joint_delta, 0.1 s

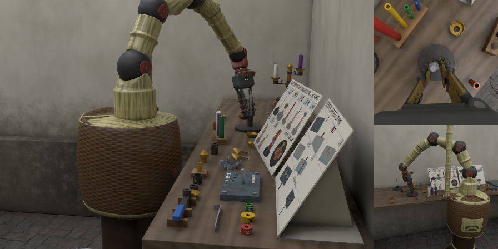R joints -74 27 36 71 157 -55 123, 293 575 79, 28 -19 -94, -57 -82 -1, 23. Torso joints 260. Camera 945 -1457 499, -42 88 -22, 90 43 -1

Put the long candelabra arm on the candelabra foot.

R500501500500501500500511
